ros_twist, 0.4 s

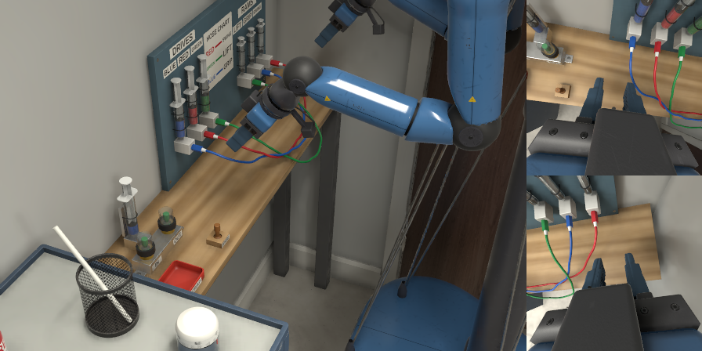R 473 -282 179, 60 3 -80, 4 -100 0, 32. L 469 243 177, 62 -1 -79, -1 -100 0, 32. Base. Camera -79 1339 976, 33 -74 -59, -91 -41 -1

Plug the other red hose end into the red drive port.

right_twist: {linear: {x: -0.021, y: -0.010, z: 0.009}, angular: {x: 0.00, y: 0.00, z: 0.00}}
right_gripper: {position: 0.032}
left_twist: {linear: {x: -0.021, y: 0.022, z: 0.010}, angular: {x: 0.00, y: 0.00, z: 0.00}}
left_gripper: {position: 0.032}
cmd_vel: {linear: {x: 0.000, y: 0.000}, angular: {z: 0.000}}
